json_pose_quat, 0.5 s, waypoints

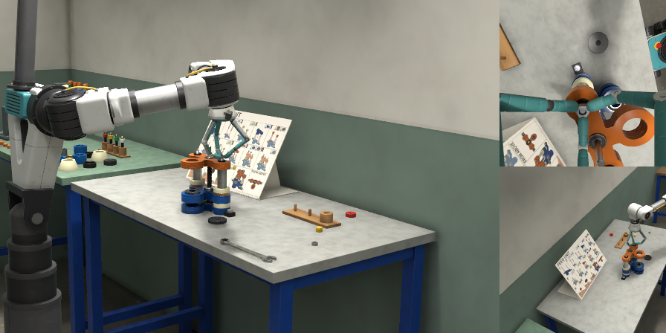R 605 -80 157, 0 0 -100, -65 76 0, 14, tips 0 -13 166, 11 6 166, -11 7 167. Base. Camera -711 -2015 644, 58 79 -21, 81 -59 1
{"arm": {"position": [0.605, -0.080, 0.157], "rotation": [0.001, -0.345, 0.939, 0.000], "gripper": 0.014, "thumb": [0.000, -0.013, 0.166], "index": [0.011, 0.006, 0.166], "middle": [-0.011, 0.007, 0.167]}, "base": [0.000, 0.000, 0.000]}

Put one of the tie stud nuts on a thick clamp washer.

{"arm": {"position": [0.604, -0.080, 0.157], "rotation": [0.001, -0.058, 0.998, 0.000], "gripper": 0.000, "thumb": [0.000, -0.011, 0.165], "index": [0.009, 0.005, 0.164], "middle": [-0.008, 0.006, 0.165]}}
